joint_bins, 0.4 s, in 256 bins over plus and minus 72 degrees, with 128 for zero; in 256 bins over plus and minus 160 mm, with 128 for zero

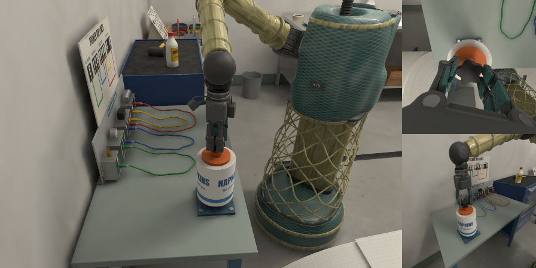R joints 125 18 49 80 -50 -72 -73, 855 -58 1067, 0 1 -100, -90 -43 0, 50. Torso joints 605. Base. Camera 1439 368 1577, -64 -53 -56, -64 77 0

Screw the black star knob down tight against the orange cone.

135 122 115 128 141 135 200 92 128 128 128 128
